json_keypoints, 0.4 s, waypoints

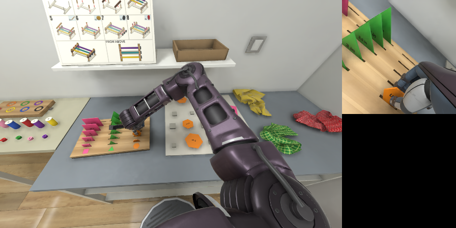R 513 -38 43, -13 10 -99, 93 -35 -16, 0, tips 12 31 104, 19 44 105, 6 44 105, -9 35 50, -18 34 46. Base. Head -28 47. Camera 122 -39 557, 60 -32 -73, -47 -88 0
{"arm": {"points": [528.5, -50.3, 161.0, 503.8, -34.4, 44.2, 522.5, -41.4, 41.0], "thumb": [12.1, 31.4, 103.8], "index": [19.2, 44.4, 105.1], "middle": [5.5, 44.0, 104.8], "ring": [-8.6, 35.0, 50.3], "little": [-17.9, 33.9, 45.6]}, "base": [0.0, 0.0, 0.000], "head": [-0.489, 0.819]}

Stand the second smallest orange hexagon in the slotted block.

{"arm": {"points": [489.0, -34.9, 157.7, 496.4, -31.8, 37.5, 515.0, -38.8, 40.1], "thumb": [12.2, 34.8, 102.7], "index": [19.4, 42.9, 104.7], "middle": [5.4, 42.3, 104.0], "ring": [-8.8, 34.9, 49.6], "little": [-18.3, 33.9, 45.0]}, "base": [0.0, 0.2, 0.000], "head": [-0.491, 0.819]}
